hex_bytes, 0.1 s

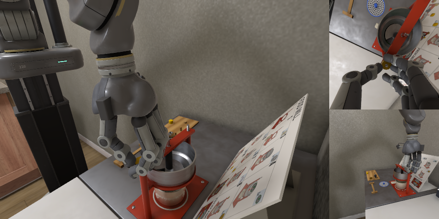R -68 235 285, 6 100 -2, 96 -7 -26, 19, tips 0 -16 173, 30 6 173, 0 26 178, -30 6 173. Base. Camera 426, -2 41 91, 100 5 0

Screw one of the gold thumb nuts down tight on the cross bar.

800800800800800800F92800800800800800800800800800800800800800800800
